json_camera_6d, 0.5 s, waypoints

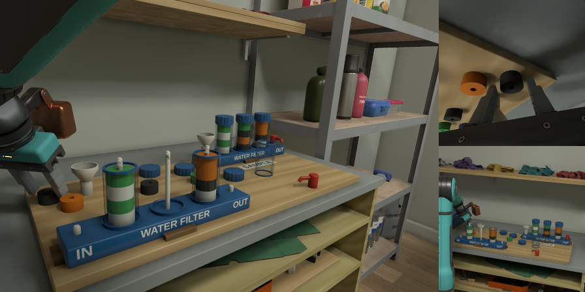R -316 78 526, 2 73 68, -99 -7 10, 47. Camera 267, 5 -97 -25
{"arm": {"position": [-0.316, 0.078, 0.526], "rotation": [-0.126, 0.675, -0.727, -0.992, -0.074, 0.104], "gripper": 0.047}}

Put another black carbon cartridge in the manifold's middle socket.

{"arm": {"position": [-0.315, 0.083, 0.527], "rotation": [-0.127, 0.675, -0.727, -0.992, -0.076, 0.103], "gripper": 0.047}}
